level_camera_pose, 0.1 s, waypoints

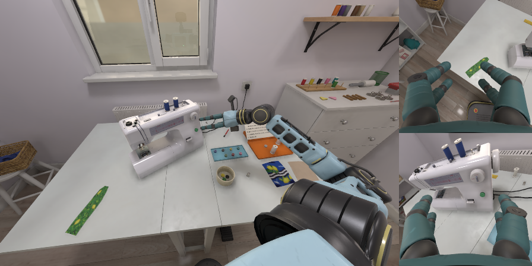R 56 353 499, -75 47 46, 63 34 70, 112, tips 19 -66 131, 19 66 131, -19 66 131, -19 -67 131. L -478 293 99, -41 77 50, 77 0 63, 51, tips 19 34 131, 19 -33 131, -19 -33 131, -19 33 131. Base. Head -34 40. Camera 1373, 0 65 76, 100 0 0
R514588375425547546563534570112t500500500i500500500m500500500r500500500 L381573275459577550577500563051t500500500i500500500m500500500r500500500 B500500500 E500500

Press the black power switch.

R513585372433547557572525565112m500499500 L380573275459577549577500563052i500499500 E502500
